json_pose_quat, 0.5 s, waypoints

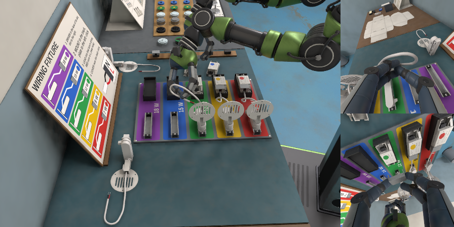R 542 71 150, -25 56 -79, -97 -15 20, 21, tips 0 -20 145, 12 23 147, -12 13 144. L 535 307 162, -21 79 -58, 96 5 -28, 0, tips 0 2 142, 12 -3 147, -12 -1 144. Base. Camera 334 998 764, 24 -68 -69, -95 -30 -3
{"right": {"position": [0.542, 0.071, 0.150], "rotation": [0.130, -0.697, 0.639, 0.299], "gripper": 0.021, "thumb": [0.000, -0.020, 0.145], "index": [0.012, 0.023, 0.147], "middle": [-0.012, 0.013, 0.144]}, "left": {"position": [0.535, 0.307, 0.162], "rotation": [0.408, -0.655, -0.600, -0.212], "gripper": 0.000, "thumb": [0.000, 0.002, 0.142], "index": [0.012, -0.003, 0.147], "middle": [-0.012, -0.001, 0.144]}, "base": [0.000, 0.000, 0.000]}

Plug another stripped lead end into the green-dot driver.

{"right": {"position": [0.542, 0.070, 0.149], "rotation": [0.130, -0.696, 0.639, 0.299], "gripper": 0.006, "thumb": [0.000, -0.013, 0.143], "index": [0.012, 0.010, 0.143]}, "left": {"position": [0.534, 0.320, 0.167], "rotation": [0.515, -0.645, -0.519, -0.223], "thumb": [0.000, -0.014, 0.133], "index": [0.012, 0.016, 0.137], "middle": [-0.012, 0.010, 0.137]}}
